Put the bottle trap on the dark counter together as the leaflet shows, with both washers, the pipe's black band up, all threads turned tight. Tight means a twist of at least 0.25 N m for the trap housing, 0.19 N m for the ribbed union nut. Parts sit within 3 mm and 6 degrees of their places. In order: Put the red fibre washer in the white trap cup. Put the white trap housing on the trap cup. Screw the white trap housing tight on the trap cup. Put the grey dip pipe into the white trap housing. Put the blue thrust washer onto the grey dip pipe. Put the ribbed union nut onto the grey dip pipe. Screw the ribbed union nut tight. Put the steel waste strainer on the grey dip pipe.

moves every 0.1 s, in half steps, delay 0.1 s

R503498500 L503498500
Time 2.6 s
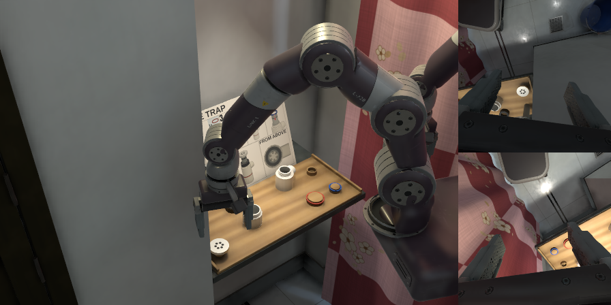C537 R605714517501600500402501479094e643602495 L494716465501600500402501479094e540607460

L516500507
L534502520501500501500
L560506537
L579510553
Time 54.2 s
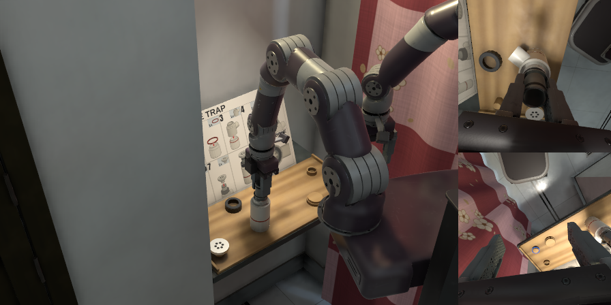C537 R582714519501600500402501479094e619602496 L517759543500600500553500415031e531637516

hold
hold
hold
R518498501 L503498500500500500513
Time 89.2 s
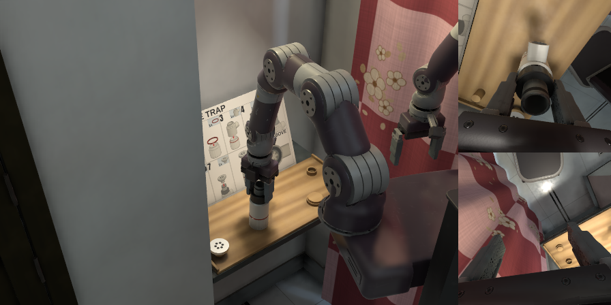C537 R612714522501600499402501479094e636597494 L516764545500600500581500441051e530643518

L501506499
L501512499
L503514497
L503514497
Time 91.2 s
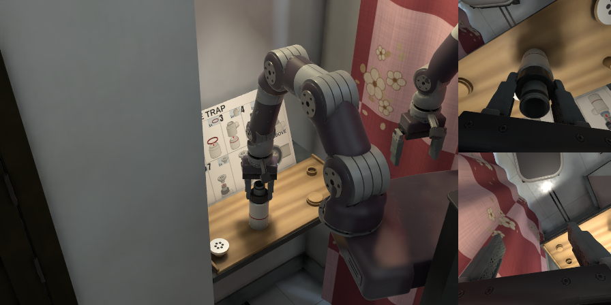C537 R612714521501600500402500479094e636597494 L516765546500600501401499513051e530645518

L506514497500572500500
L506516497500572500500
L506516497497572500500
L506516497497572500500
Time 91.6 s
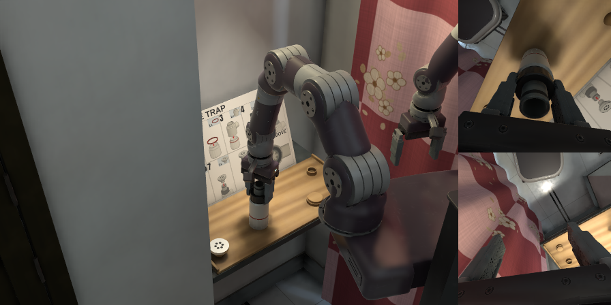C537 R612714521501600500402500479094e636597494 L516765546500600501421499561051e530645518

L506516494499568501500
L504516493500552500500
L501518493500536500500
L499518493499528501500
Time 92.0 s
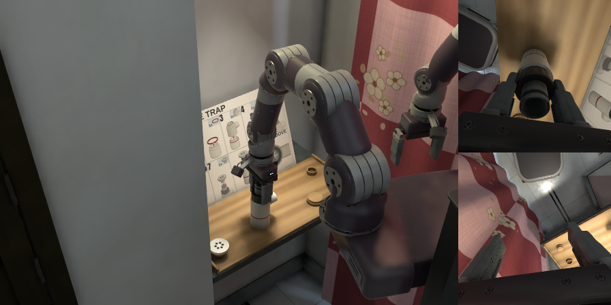C537 R612714522500600499402500479094e636597494 L517765546500600501452500588051e530645519

L500516494499526501500
L499500501500494500500
hold
hold
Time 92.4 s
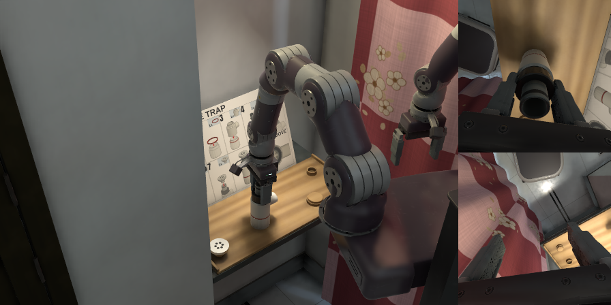C537 R612714522501600499402500479094e636597494 L517765546500600500456500590051e530645518

hold
hold
L500500500501500501513
hold
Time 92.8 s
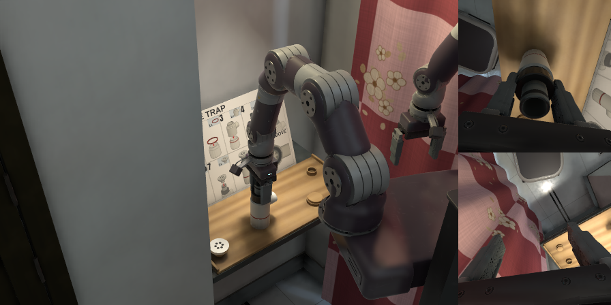C537 R612714522501600499402500479094e636597494 L517765546500600500456500590051e530645518

hold
hold
L501490496
L501466496
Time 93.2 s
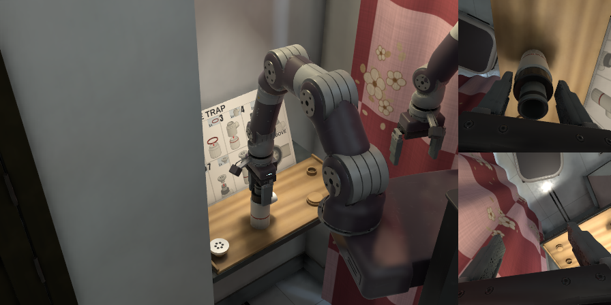C537 R612714522501600499402501479094e636597494 L517765546500600501456500590064e530645519

L501442499500498500500
L501426499500494500500
L501420496500480500508
L500422494500448500500
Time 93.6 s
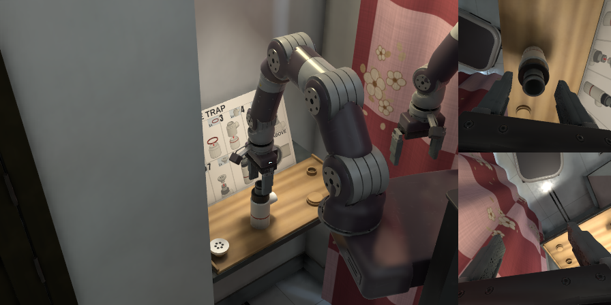C537 R612714522501600499402501479094e636597494 L517752546500600501452499588064e532636515

L496434493499420499500
L490450487500408497500
L486464483500406497500
L483480477499408499500
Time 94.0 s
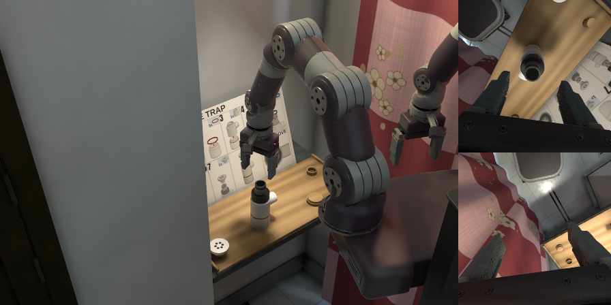C537 R612714522501600499402500479094e636597494 L515740544500600502412499547072e533625509

L480492475499408499500
L476506470499408499500
L472518469500408500500
L469530466500408500500
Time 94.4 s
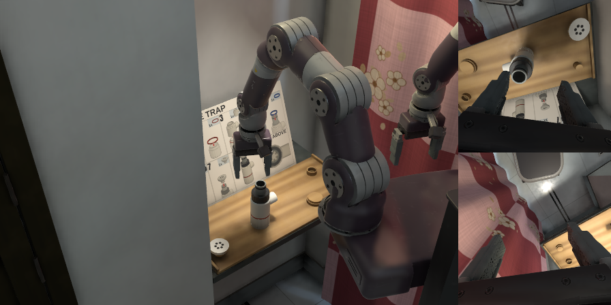C537 R612714522501600499402500479094e636597494 L510739539500600500402500480072e531623506

L467540462501408499500
L464550459501408499500
L463556458500408500500
L462562456500408500500
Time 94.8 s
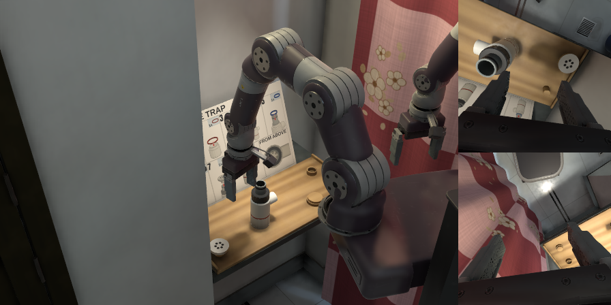C537 R612714522501600499402500479094e636597494 L502749531501600501438501422072e523629505

L459564456501410501500
L459564456501410501500
L462564456500408500500
L463564458500408500500
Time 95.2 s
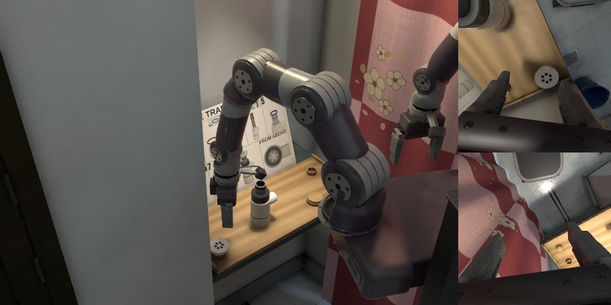C537 R612714522501600499402500479094e636597494 L494764522501600501502501400072e513640504

L466560463500416503500
L476550473500434503500
L486534483501454501500
L496514493501478501500
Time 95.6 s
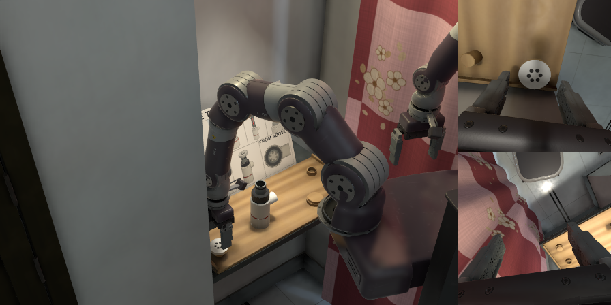C537 R611714522501600499402501479094e636597494 L487776515501600500555500417072e505652501

hold
hold
L501498499
L503506500
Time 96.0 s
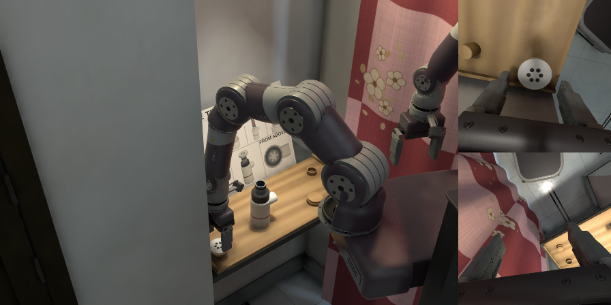C537 R612714522501600499402501479094e636597494 L487777515500600501560501420072e504653501

L504524504
L506538506
L504538504
L503528500
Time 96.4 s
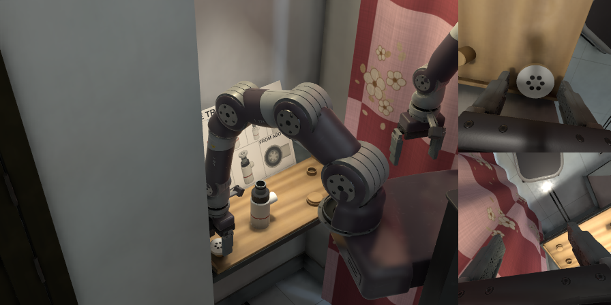C537 R612714522501600499402501479094e636597494 L487783516500600501560500420072e504658502

L503512500
hold
L503498497
hold
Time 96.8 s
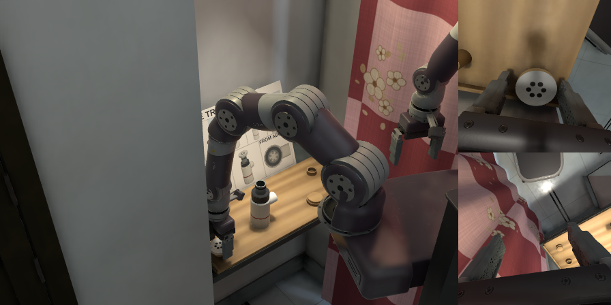C537 R612714522501600499402501479094e636597494 L487786516500600501560501420072e504662502

L501498499
L501498499499500501473
hold
hold
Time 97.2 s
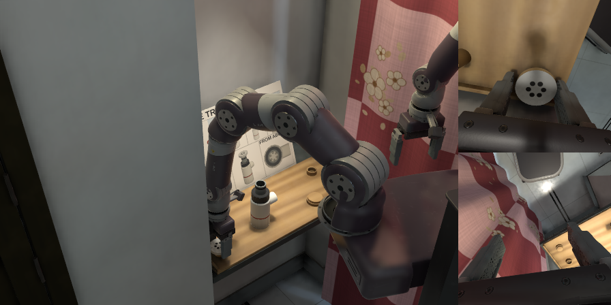C537 R612714522501600499402501479094e636597494 L487786516500600500560500420055e504662502

L503498500
L503492500
L503474500
L503454500
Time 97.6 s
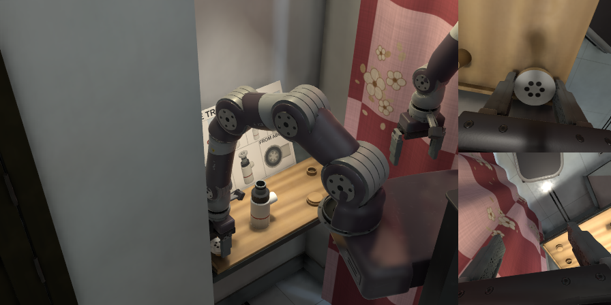C537 R611714522501600499402501479094e636597494 L487785516500600500560500420055e504662503

L507432504
L514418508
L526410520
L534410531
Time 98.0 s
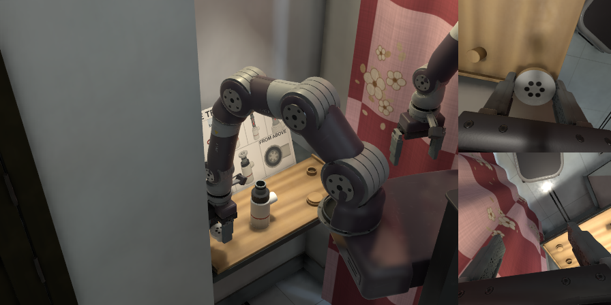C537 R612714522501600499402501479094e636597494 L489771517499600500560501420055e507649502

L541414541
L548420548
L555426552
L558430555
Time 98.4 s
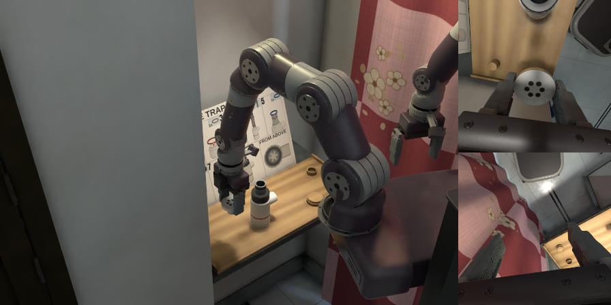C537 R612714522501600499402501479094e636597494 L498753527499600500560501420055e517634503

L561432558
L562440559
L562456562
L558478558
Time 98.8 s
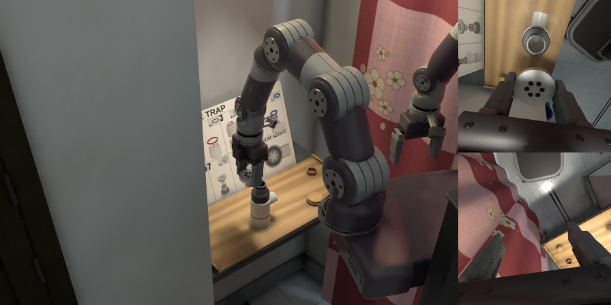C537 R612714522501600499402501479094e636597494 L510740539499600500560501420055e529625506

L538510535503500497500
L518530515
L506522503
hold
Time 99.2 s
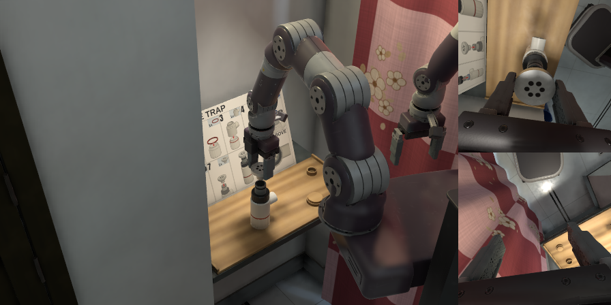C537 R612714522501600499402501479094e636597494 L517743546500600500560500420055e534627511

hold
hold
hold
L501512499
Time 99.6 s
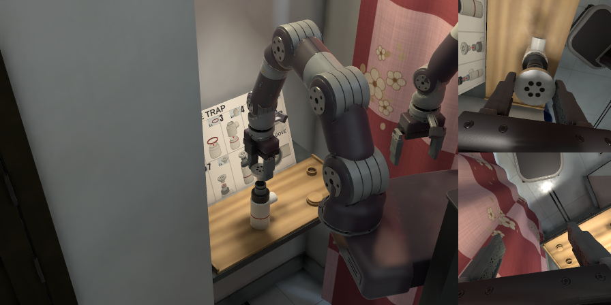C537 R612714522501600499402501479094e636597494 L517743546500600501560501420055e534627511

L501524499
L503526497
L503522497
L501520499500500500500
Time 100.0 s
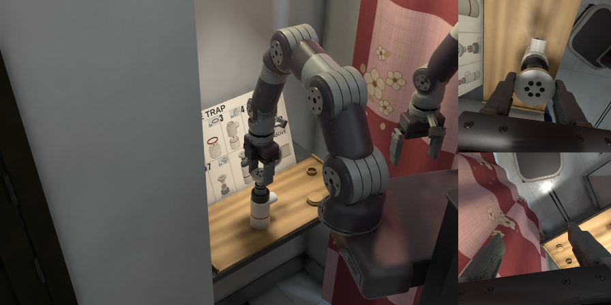C537 R612714522501600499402501479094e636597494 L517748546500600501560500420055e533630513

L501518499
L501510499
hold
hold
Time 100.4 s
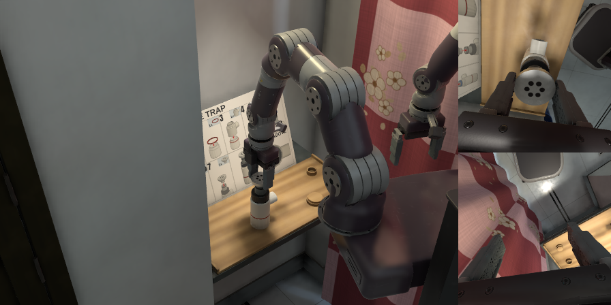C537 R612714522501600499402501479094e636597494 L517751546500600500560500420055e532633514

hold
L503498497500500500513
hold
hold
hold
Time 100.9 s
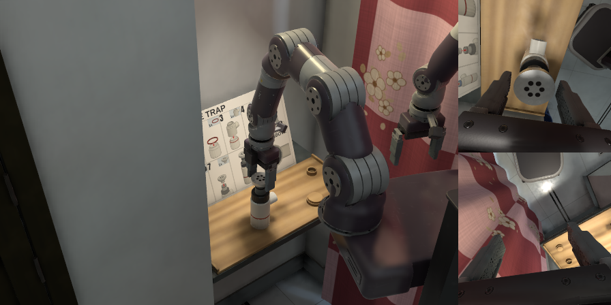C537 R612714522501600499402501479094e636597494 L517751546500600500560500420068e532633514

L501496499
L501478499
L500456494
L491444475
L484442451499500501512
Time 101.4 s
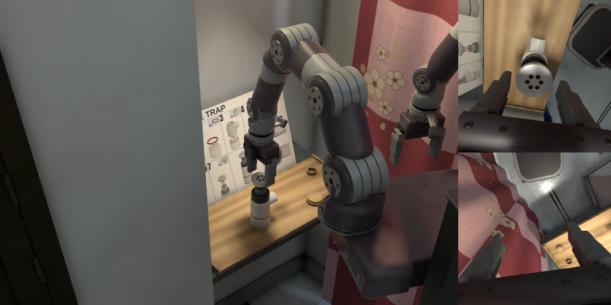C537 R612714522501600499402501479094e636597494 L517745545500600501560501420068e533630512

L477456429
L471472418
L470484414
L471490418
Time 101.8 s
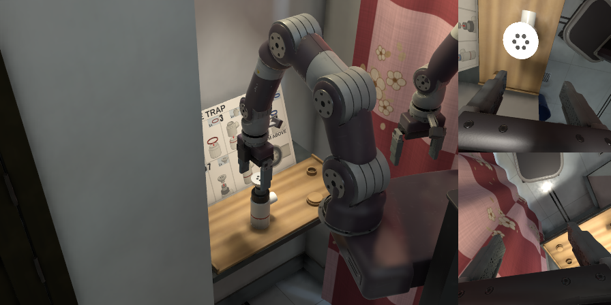C537 R612714522501600499402500479094e636597494 L511737530500600501560501420080e531620502

L477494435
L486494455
L494496475
hold
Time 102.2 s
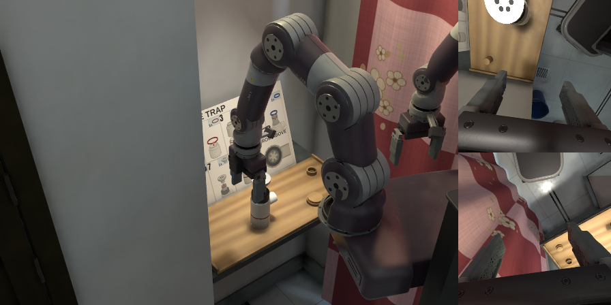C537 R612714522501600499402501479094e636597494 L507736518500600501560501420080e528616494

hold
hold
hold
hold
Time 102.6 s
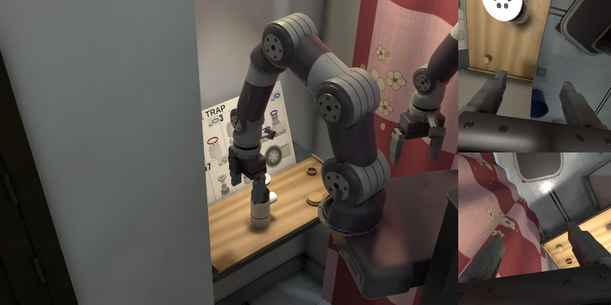C537 R612714522501600499402501479094e636597494 L507736518500600500560500420080e528616493

hold
hold
L501498499
hold
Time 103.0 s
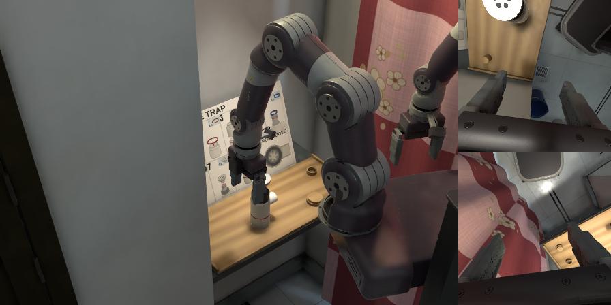C537 R612714522501600499402501479094e636597494 L507736518500600500560500420080e528616494

hold
hold
hold
hold
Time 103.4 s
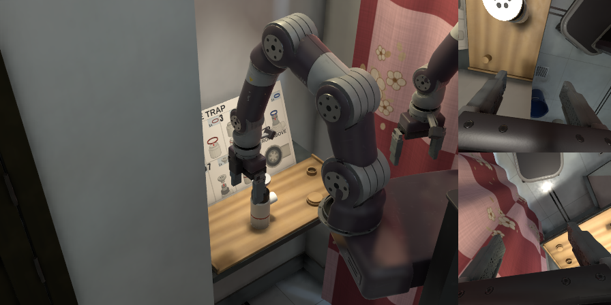C537 R612714522501600499402501479094e636597494 L507736518500600500560500420080e528616493

done
